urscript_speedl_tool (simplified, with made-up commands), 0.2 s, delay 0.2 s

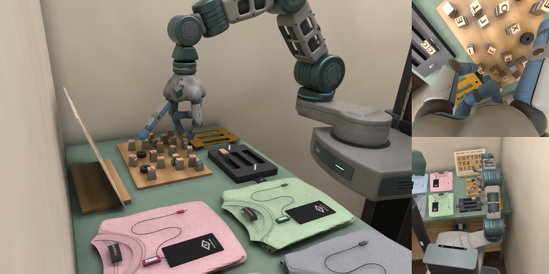R -50 293 762, 0 100 0, -63 0 78, 22, tips 0 -20 158, 126 0 136, 0 21 157, 23 0 98. Base. Camera 353, 1 37 93, 100 -2 0

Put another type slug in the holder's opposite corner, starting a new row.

speedl(in_tool([-0.002, 0.003, 0.002, 0.00, -0.01, 0.28]), a=5)
rq_move(220)
set_thumb([0.000, 0.000, 0.000])
set_index([0.000, 0.000, 0.000])
set_middle([0.000, 0.000, 0.000])
set_ring([0.000, 0.000, 0.000])
set_base([0.000, 0.000, 0.00])
